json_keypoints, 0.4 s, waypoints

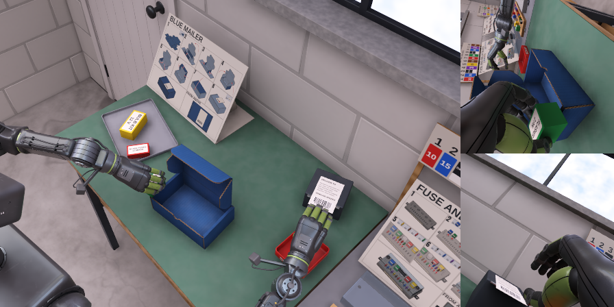R 652 -365 979, 87 16 -46, 45 8 89, 29, tips 15 25 124, 21 69 125, 4 69 125, -13 69 122, -27 71 109. L 472 74 961, 64 -3 -77, 4 100 -1, 35, tips 16 -22 124, 21 -72 125, 4 -72 126, -12 -67 122, -28 -69 109. Base. Camera 18 -572 2012, 50 39 -77, 61 -79 0
{"right": {"points": [546.8, -384.4, 1034.1, 640.6, -367.1, 957.3, 662.6, -363.0, 1000.6], "thumb": [14.8, 25.1, 124.3], "index": [20.9, 68.7, 125.2], "middle": [3.7, 68.9, 125.4], "ring": [-12.9, 68.9, 121.8], "little": [-27.5, 71.5, 109.1]}, "left": {"points": [394.8, 78.3, 1052.9, 472.7, 101.8, 960.5, 470.4, 46.7, 960.9], "thumb": [15.6, -22.2, 124.4], "index": [21.4, -72.3, 125.2], "middle": [3.7, -72.3, 125.6], "ring": [-12.5, -67.2, 121.8], "little": [-27.7, -69.4, 109.1]}, "base": [0.0, 0.0, 0.000]}

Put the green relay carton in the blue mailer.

{"right": {"points": [546.9, -385.8, 1033.6, 640.7, -368.5, 956.9, 662.7, -364.3, 1000.1], "thumb": [14.8, 24.8, 124.4], "index": [20.9, 68.8, 125.3], "middle": [3.7, 69.1, 125.5], "little": [-27.4, 71.3, 109.1]}, "left": {"points": [422.1, 0.8, 1053.3, 499.6, 17.1, 960.8, 497.9, -23.6, 961.3], "thumb": [15.3, -32.9, 122.3], "index": [21.2, -65.5, 124.0], "middle": [3.8, -67.8, 124.5], "ring": [-12.5, -65.9, 121.2], "little": [-27.8, -69.4, 109.1]}, "base": [-0.2, 0.0, 0.000]}
